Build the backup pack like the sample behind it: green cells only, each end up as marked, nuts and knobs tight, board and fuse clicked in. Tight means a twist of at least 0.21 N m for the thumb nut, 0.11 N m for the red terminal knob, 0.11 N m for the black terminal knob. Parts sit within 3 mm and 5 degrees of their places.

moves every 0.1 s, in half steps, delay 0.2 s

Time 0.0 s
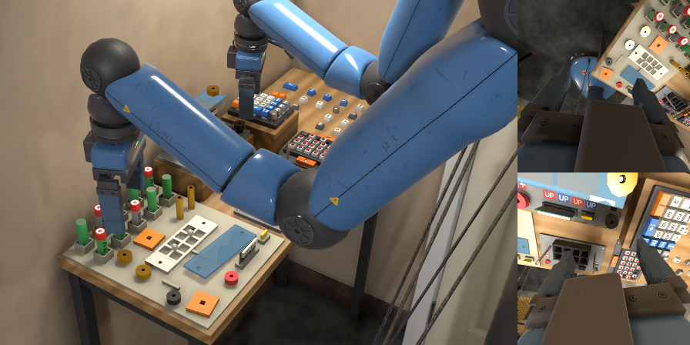C536 R498677559500600500515500599094e556634507 L451657450500600500514500599094e516624411

hold
R501498493 L504502498
R505498481 L507504495
R510496466 L511508491500502500500
R513494453 L518514486500504500500
R521494440 L525518481500504500500
R529494428 L528518480500504500500
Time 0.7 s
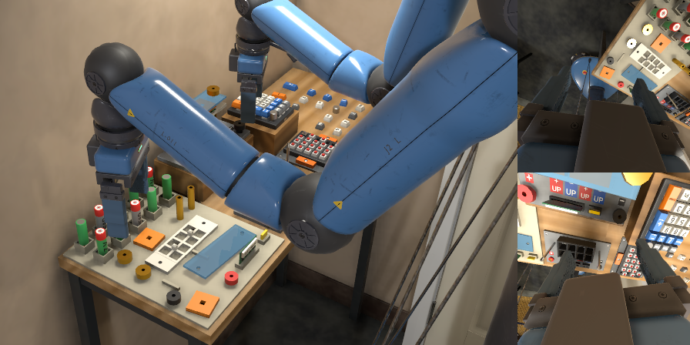C536 R499676552500600500515500599094e560635503 L453660448500600500516500599094e519625409

R533496424 L532520478500504500500
R538498424 L534520477500506500500
R542498429 L531520476500506500500
R545500432 L531518476500504500500
R548500433 L532518478500504500500
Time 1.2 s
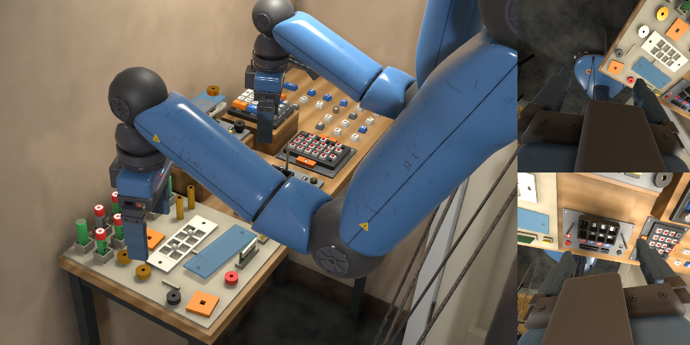C536 R509675532500600500515500599094e575636491 L462665442500600500521500598094e527630403

R550500436 L534516477500504500500
R553504439 L534514477500506500500
R557510444 L534514477500506500500
R559520448 L534514477500504500500
R560532452 L536512477500504500500
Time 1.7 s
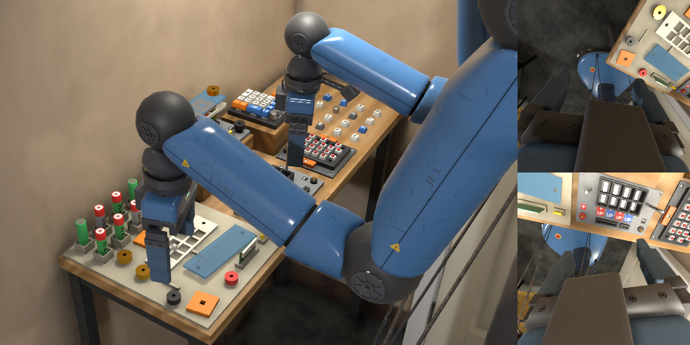C536 R523676514500600500515500599094e596632483 L471670436500600500525500597094e537634397

R562542455 L537510478499506498500
R563546459 L535510479499506498500
R563544463 L534508477500504500500
R564540467 L536508477500504500500
R558532472 L533506480500504500500
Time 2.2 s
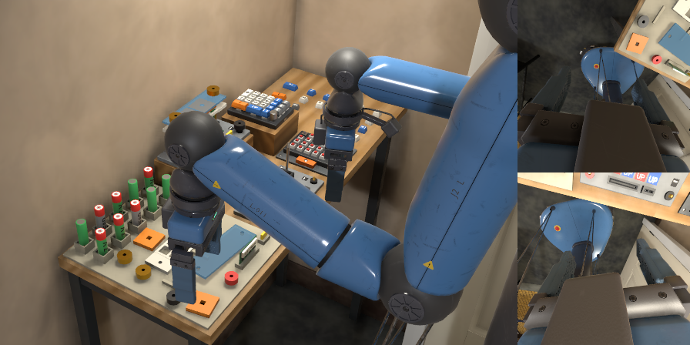C536 R540687502500600500515500599094e617623481 L481673429500600500530500596094e548636391

R550520479 L527504482500504500500
R540512486 L521502487
R527506491 L513502490500502500500
R515502494 L508502494
hold
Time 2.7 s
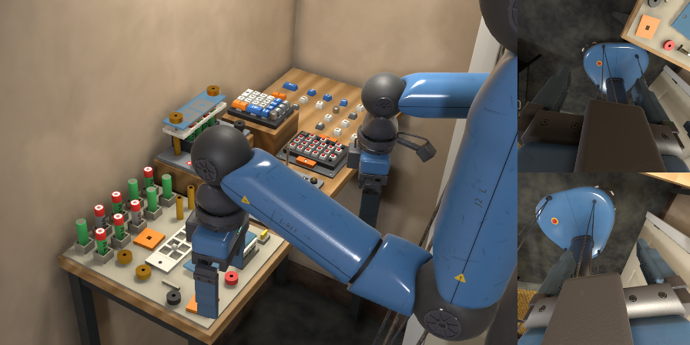C536 R553693497500600500515500599094e628615484 L487674425500600500532500595094e554636388

hold
hold
B500499496
B501496485
B502492469
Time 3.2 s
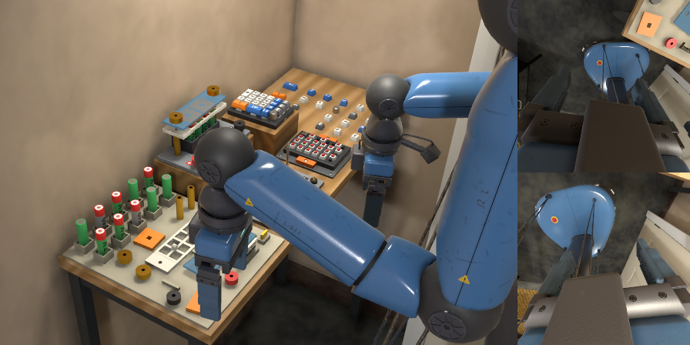C536 R554693497500600500515500599094e630614485 L488674425500600500533500594094e555636387

B503489455
B503486444
B503483437
B503482432
B503482431
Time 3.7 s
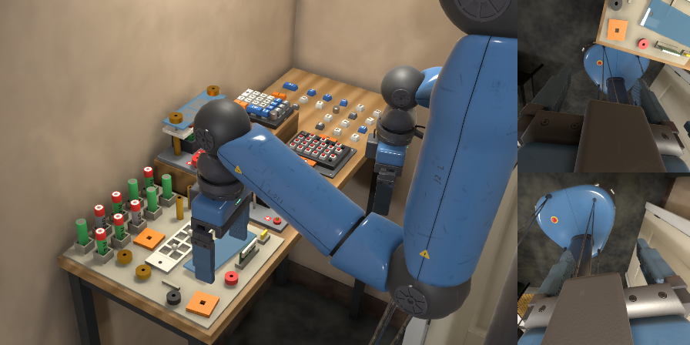C536 R565693508500600500533500594094e638614482 L487674449500600501550500587094e547636400

B503483433
B503484438
B503487447
B502490459
B501493472
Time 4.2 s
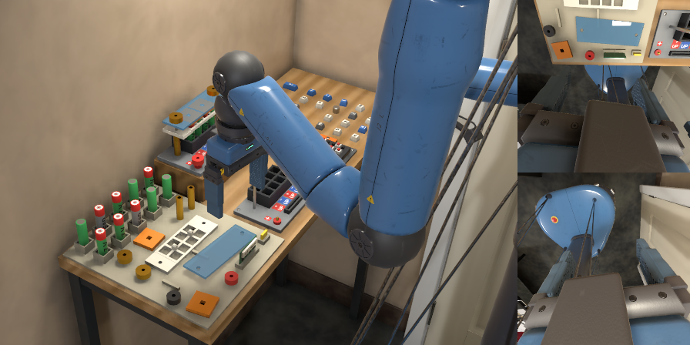C536 R581693519500600500553500585094e646614478 L493674479500600500568500573094e540636416

R500498497 B501497487
L500500497500500500500
L498500496
hold
hold
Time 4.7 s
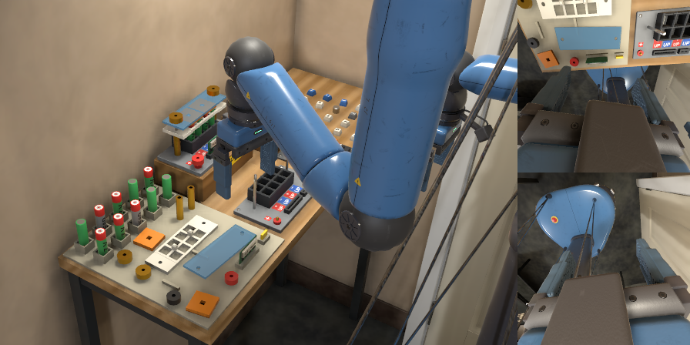C536 R587693521500600500559500581094e649614475 L495674488500600500573500568094e537636423

hold
E501500
E514501
E539503
E565506
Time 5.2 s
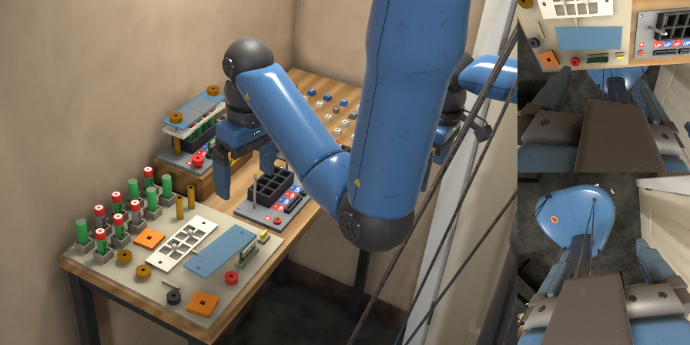C536 R587693521500600500559500581094e649614475 L495674488500600500573500568094e538636423

E575507
E563506
hold
hold
hold
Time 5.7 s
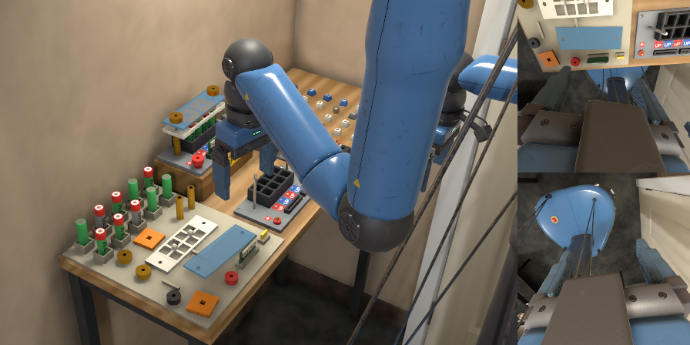C536 R587693521500600500559500581094e649614475 L495674488500600500573500568094e538636423

hold
hold
hold
hold
L492502507500498500460
L482506517500498500460
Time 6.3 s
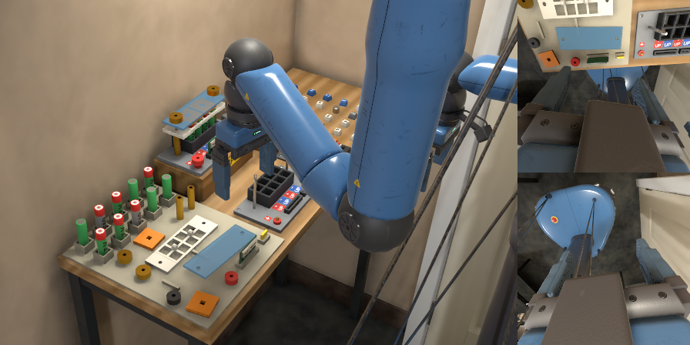C536 R587693521500600500559500581094e649614475 L495674488500600500573500568094e538636423

L468512529500496500460
L456516539500492500500
L444520551500486500460
L434522558500484500460
L432524562500482500470
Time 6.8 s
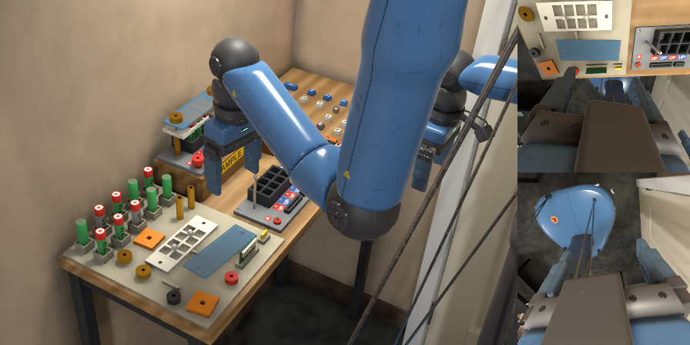C536 R587693521500600500559500581094e649614475 L487677495500600500569500572067e530635433

L432524562501482502500
L432524562501484502500
L434524558501484502500
L442524551501488502500
L451522544
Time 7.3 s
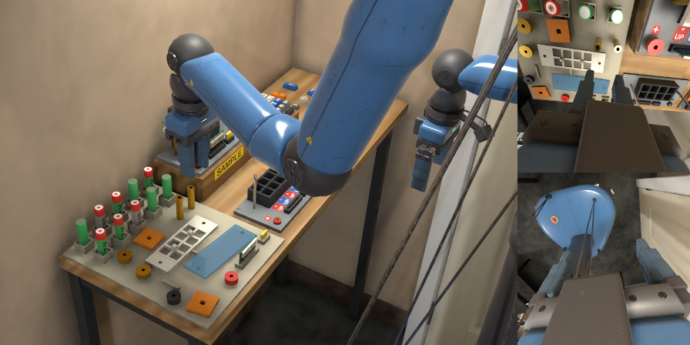C536 R587693521500600500559500581094e649614475 L470684511500600500558500582029e518631448

L468520529500498500500
L483516514
L494508506
hold
hold
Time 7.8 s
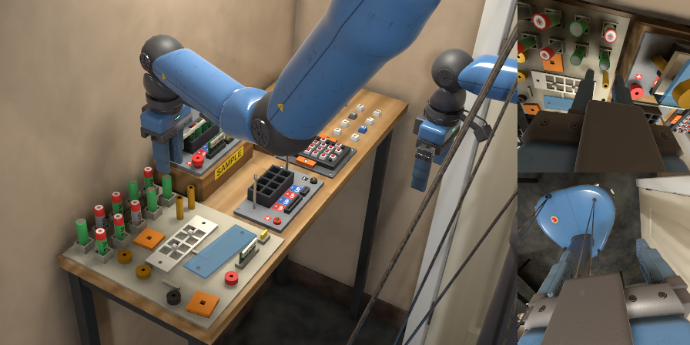C536 R587693521500600500559500581094e649614475 L458690521501600499553500585029e508623459

hold
L500508500
L502514499
L502520499
L502526499501500502500
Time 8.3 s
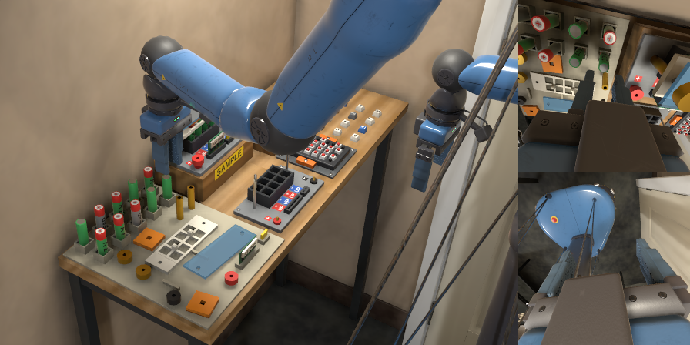C536 R587693521500600500559500581094e649614475 L458691521500600500553500585029e508624459

L502526499
L502524499
L500520500
L500514500
L500508500
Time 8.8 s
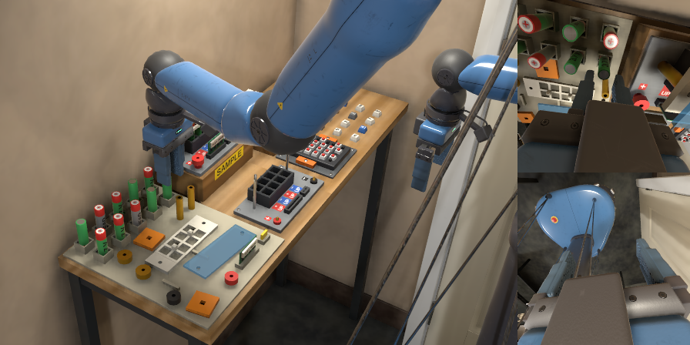C536 R587693521500600500559500581094e649614475 L459698521499600500553500585029e508623460

hold
hold
L501498497500500500484
hold
L500500500
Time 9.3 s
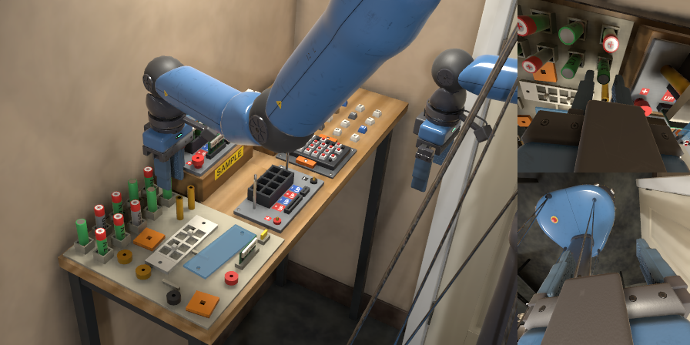C536 R587693521500600500559500581094e649614475 L459699521499600500553500585029e508623460

hold
hold
hold
hold
hold
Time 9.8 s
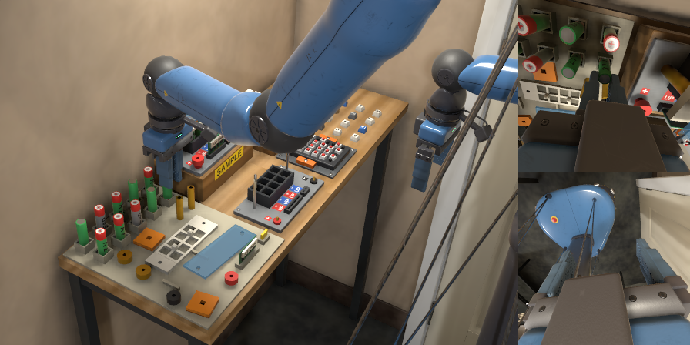C536 R587693521500600500559500581094e649614475 L459699521499600500553500585017e508623460

L500488500
L500474500
L503452498500504500500
L512434498500510500500
L535432494500520500500
L560440489500526500500
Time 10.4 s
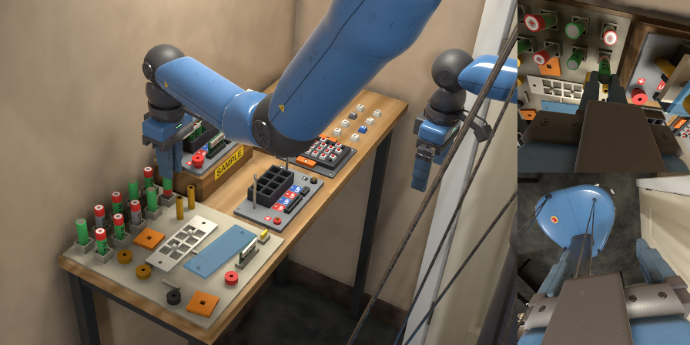C536 R587693521500600500559500581094e649614475 L459691520499600500555500584017e509624459

L580460487500532500500
L590482488499534498500
L590496497499536498500
L586500509500536500500
L582502522500534500500
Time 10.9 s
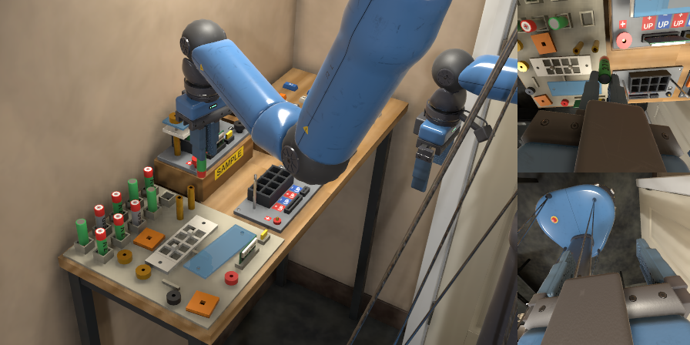C536 R587693521500600500559500581094e649614475 L481680518499600501578500563017e522631450

L580502535500534500500
L576500549500534500500
L572498558500534500500
L565500557499528498500
L553500553502520499500
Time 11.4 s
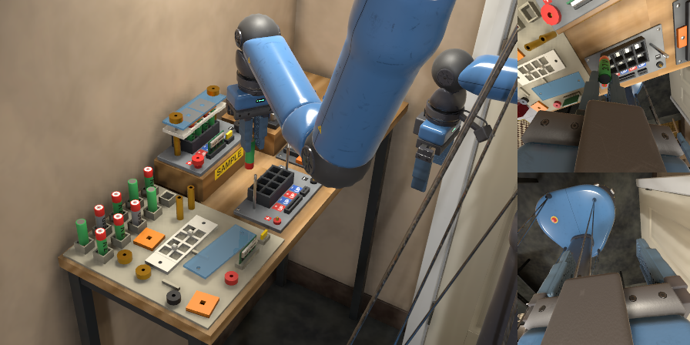C536 R587693521500600500559500581094e649614475 L503680529499600500594501534017e528631453

L536498539502512499500
L523498524500506500500
L510498510500504500500
L503500501
hold
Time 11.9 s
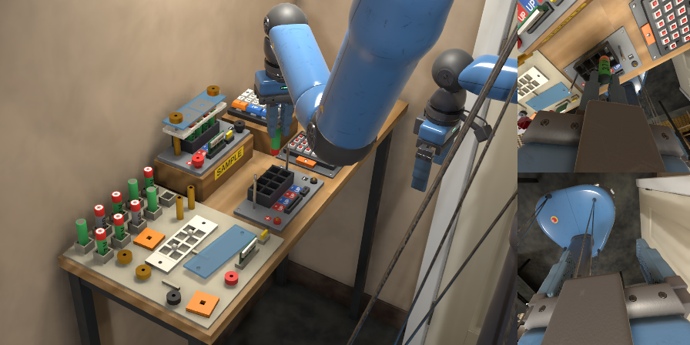C536 R587693521500600500559500581094e649614475 L512680538499600500597501523017e530628460

hold
hold
hold
L500508500
L500520500502500499500
L500534500
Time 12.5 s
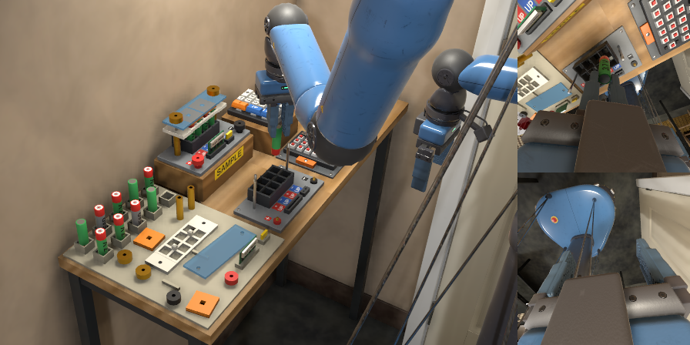C536 R587693521500600500559500581094e649614475 L512681538499600501597501522017e530628460

L500544500501498497500
L500540500
L500534500500500500500
L500534500
L500534500
